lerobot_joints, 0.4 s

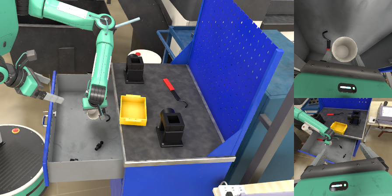R joints 55 35 -29 114 -101 83 -6, 598 -117 1148, 36 70 -62, 90 -44 1, 110. L joints 78 30 -108 88 -92 93 17, 526 212 784, -35 32 -88, -68 -73 0, 58. Torso joints 641. Camera 1199 -717 1809, -31 72 -62, 87 48 13
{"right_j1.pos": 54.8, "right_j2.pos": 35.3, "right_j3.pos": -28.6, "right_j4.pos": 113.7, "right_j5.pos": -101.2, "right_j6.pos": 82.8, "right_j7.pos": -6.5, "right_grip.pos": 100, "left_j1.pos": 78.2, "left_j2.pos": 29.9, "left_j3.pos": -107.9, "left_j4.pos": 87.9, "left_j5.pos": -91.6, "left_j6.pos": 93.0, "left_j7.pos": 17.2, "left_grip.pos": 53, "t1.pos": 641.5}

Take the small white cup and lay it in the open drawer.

{"right_j1.pos": 54.7, "right_j2.pos": 35.3, "right_j3.pos": -28.5, "right_j4.pos": 113.7, "right_j5.pos": -101.1, "right_j6.pos": 82.7, "right_j7.pos": -6.5, "right_grip.pos": 100, "left_j1.pos": 78.1, "left_j2.pos": 29.1, "left_j3.pos": -108.3, "left_j4.pos": 87.5, "left_j5.pos": -92.1, "left_j6.pos": 93.4, "left_j7.pos": 16.2, "left_grip.pos": 44, "t1.pos": 641.5}
